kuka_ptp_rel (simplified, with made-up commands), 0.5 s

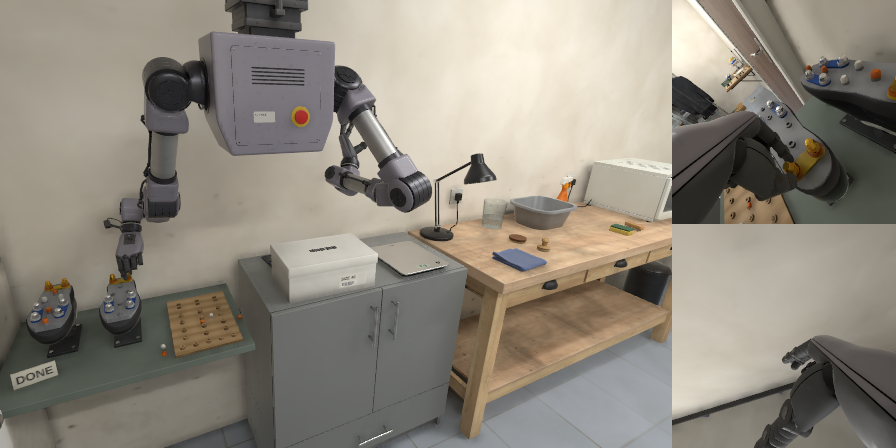R joints -47 18 139 42 64 -153, 237 -423 664, 2 -73 68, 82 40 41, 96, tips 15 -12 123, 26 105 124, 5 106 125, -16 106 122, -40 102 103. L joints 19 7 55 -4 -110 163, 371 386 191, 0 0 -100, 98 -21 0, 4, tips 15 -32 125, 21 -59 127, 5 -43 74, -11 -40 66, -27 -38 60. Torso joints 755. Base. Camera -971 302 813, 83 -43 -34, -45 -89 3

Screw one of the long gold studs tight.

L: PTP_REL {A1 -9.16, A2 -4.35, A3 9.92, A4 -21.33, A5 10.06, A6 -31.64}
L: GRIP(0.0)
L: SET_thumb({thumb_x 0.3, thumb_y -15.6, thumb_z -5.4})
L: SET_index({index_x -1.2, index_y 15.2, index_z -5.3})
L: SET_middle({middle_x 0.0, middle_y 0.0, middle_z -5.3})
L: SET_ring({ring_x 0.0, ring_y -0.2, ring_z -5.3})
L: SET_little({little_x 0.3, little_y 0.1, little_z -3.9})
